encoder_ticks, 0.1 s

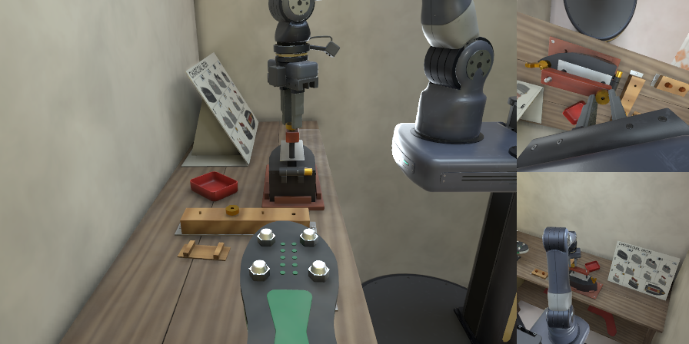R joints -22 27 94 0 59 168, 440 157 191, -1 0 -100, -56 83 0, 24. Torso joints 521. Base. Camera 452 925 412, 7 -91 -40, -100 -7 -4
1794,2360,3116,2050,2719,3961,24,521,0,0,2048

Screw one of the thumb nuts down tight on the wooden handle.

1792,2361,3115,2048,2720,3691,35,521,0,0,2048
